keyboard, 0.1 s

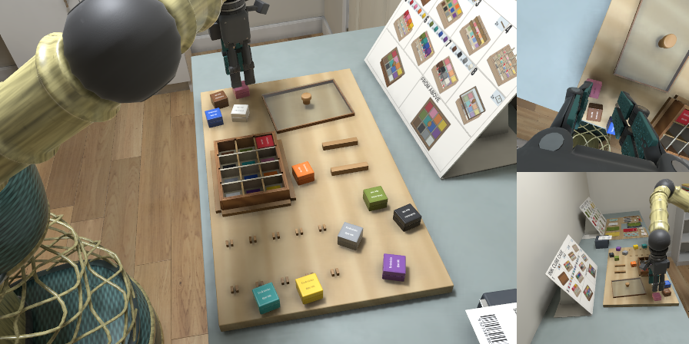R -101 595 899, 0 100 -2, 27 -2 -96, 46. Camera 691, -7 71 70, 99 10 0

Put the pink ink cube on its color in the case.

> a1 f5 w5 q1
